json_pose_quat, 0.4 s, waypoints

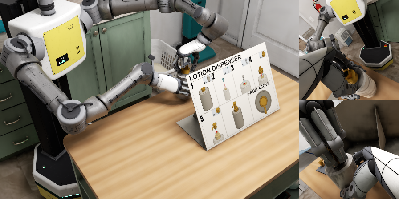R 651 178 70, 14 84 -53, 99 -16 0, 68, tips 12 9 134, 25 93 135, 6 94 136, -11 91 131. L 654 184 147, 0 0 -100, 78 62 0, 43, tips 14 -21 134, 26 -81 135, 7 -80 135, -11 -45 65. Base. Camera 1150 -859 906, -43 65 -63, 84 54 -2
{"right": {"position": [0.651, 0.178, 0.070], "rotation": [0.313, -0.667, -0.566, -0.370], "gripper": 0.068, "thumb": [0.012, 0.009, 0.134], "index": [0.025, 0.093, 0.135], "middle": [0.006, 0.094, 0.136], "ring": [-0.011, 0.091, 0.131]}, "left": {"position": [0.654, 0.184, 0.147], "rotation": [0.000, 0.434, 0.901, -0.001], "gripper": 0.043, "thumb": [0.014, -0.021, 0.134], "index": [0.026, -0.081, 0.135], "middle": [0.007, -0.080, 0.135], "ring": [-0.011, -0.045, 0.065]}, "base": [0.000, 0.000, 0.000]}

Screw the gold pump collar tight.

{"right": {"rotation": [0.314, -0.667, -0.565, -0.370], "gripper": 0.053, "thumb": [0.012, 0.044, 0.128], "index": [0.023, 0.073, 0.133], "middle": [0.007, 0.083, 0.134], "ring": [-0.011, 0.086, 0.131]}, "left": {"position": [0.653, 0.184, 0.147], "rotation": [-0.001, 0.190, 0.982, 0.000], "thumb": [0.014, -0.022, 0.134], "ring": [-0.011, -0.043, 0.071]}}
